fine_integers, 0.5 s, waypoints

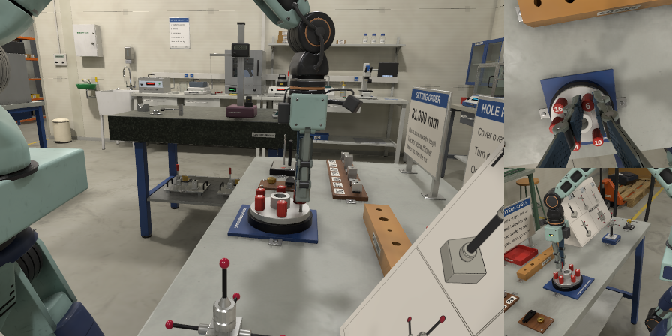R 510 185 85, 1 0 -100, 0 -100 0, 18. Base. Camera 440 -459 301, -4 96 -26, 100 5 2
50999,18509,8507,-31397,-25,-92,1805,0,0,0

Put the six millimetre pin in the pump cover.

51001,18534,7244,-31408,-161,-133,0,-63,-74,-7
